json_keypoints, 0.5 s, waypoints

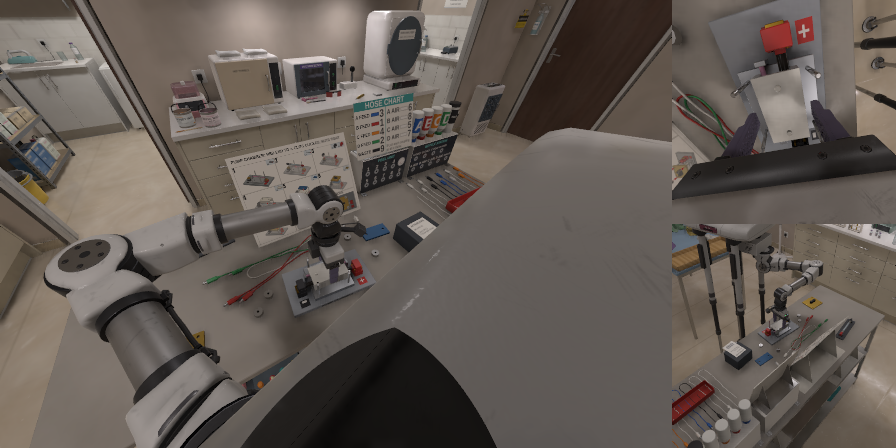R 515 -291 73, -1 0 -100, -94 33 1, 72. Base. Camera 230 -56 596, 53 -49 -69, -68 -73 0
{"arm": {"points": [515.4, -291.1, 192.9, 558.2, -305.9, 72.7, 471.3, -275.5, 73.2]}, "base": [0.0, 0.0, 0.000]}

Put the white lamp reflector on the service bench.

{"arm": {"points": [514.7, -291.3, 172.6, 548.8, -303.2, 52.5, 479.8, -279.0, 52.8]}}
